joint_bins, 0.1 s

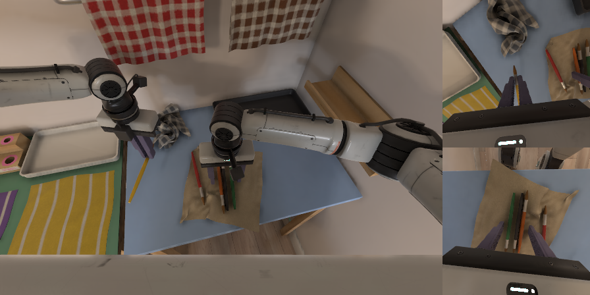R joints 62 15 -85 94 63 -89 74, 398 -14 26, 0 -1 -100, -8 100 -1, 68. L joints 89 45 -107 101 85 -73 -131, 454 218 81, 0 0 -100, -14 -99 0, 11. Torso joints 377. Base. Head 0 56. Camera 141 0 574, 56 0 -83, 0 -100 0

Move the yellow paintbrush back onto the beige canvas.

128 128 126 128 127 131 129 130 128 128 128 128 128 128 128 11 128 128 128 128 128 128
